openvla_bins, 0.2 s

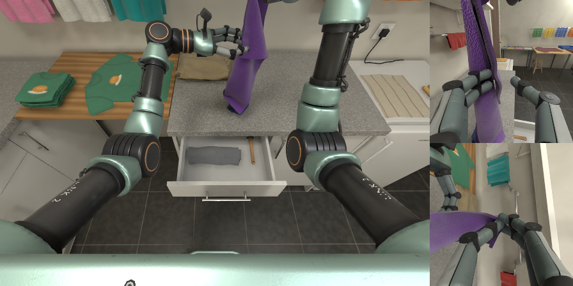R 111 -397 466, -47 -53 71, 0 -80 -60, 0, tips 0 -4 145, 12 2 146, -12 6 147. L 80 -292 567, 97 -7 22, 17 86 -48, 31, tips 0 24 145, 12 -25 146, -12 -23 146. Base. Head 0 56. Camera 829, 0 -55 -83

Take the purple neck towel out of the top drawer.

128 128 128 128 128 128 0 128 128 128 128 128 128 128 128 128 129 127 129 128 128 128 49 128 127 128 128 130 128 128 129 128 128 128 128 128 128
